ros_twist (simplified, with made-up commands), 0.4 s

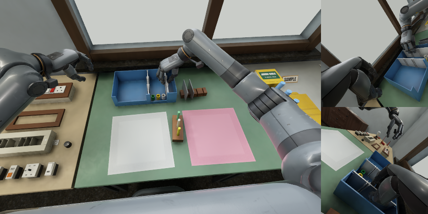R 623 -83 849, -1 10 -99, -4 99 10, 13, tips 17 32 124, 25 62 125, 6 62 124, -13 40 65. L 564 237 982, 29 -16 -94, -83 44 -33, 30, tips 17 -23 124, 26 -70 125, 6 -70 124, -13 -41 67. Base. Camera 121 -7 1362, 56 -5 -83, -9 -100 0

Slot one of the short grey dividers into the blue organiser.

right_twist: {linear: {x: -0.008, y: -0.019, z: 0.040}, angular: {x: 0.02, y: -0.04, z: 0.00}}
right_gripper: {position: 0.013}
right_thumb: {thumb_x: 0.000, thumb_y: 0.000, thumb_z: 0.000}
right_index: {index_x: 0.000, index_y: 0.000, index_z: 0.000}
right_middle: {middle_x: 0.000, middle_y: 0.000, middle_z: 0.000}
right_ring: {ring_x: 0.000, ring_y: 0.000, ring_z: 0.000}
left_twist: {linear: {x: 0.000, y: 0.000, z: 0.000}, angular: {x: 0.00, y: 0.00, z: 0.00}}
left_gripper: {position: 0.030}
left_thumb: {thumb_x: 0.000, thumb_y: 0.000, thumb_z: 0.000}
left_index: {index_x: 0.000, index_y: 0.000, index_z: 0.000}
left_middle: {middle_x: 0.000, middle_y: 0.000, middle_z: 0.000}
left_ring: {ring_x: 0.000, ring_y: 0.000, ring_z: 0.000}
cmd_vel: {linear: {x: 0.000, y: 0.000}, angular: {z: 0.000}}
